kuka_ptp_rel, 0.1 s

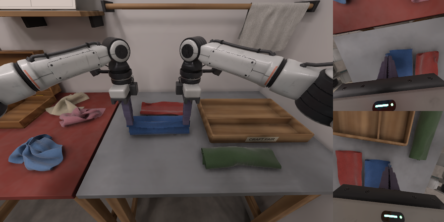R joints 98 14 -89 64 97 -97 -39, 548 -76 71, -3 0 -100, -100 0 3, 3. L joints 97 24 -88 71 96 -98 -42, 547 143 69, -3 1 -100, 100 0 -3, 3. Torso joints 209. Base. Camera 157 0 413, 80 0 -60, 0 -100 0

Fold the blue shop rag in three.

R: PTP_REL {A1 -0.20, A2 -0.84, A3 -0.07, A4 -2.05, A5 -0.28, A6 0.05, A7 -1.23}
R: GRIP(3.2)
L: PTP_REL {A1 -0.24, A2 -0.85, A3 -0.06, A4 -2.14, A5 -0.34, A6 0.12, A7 -1.32}
L: GRIP(3.2)
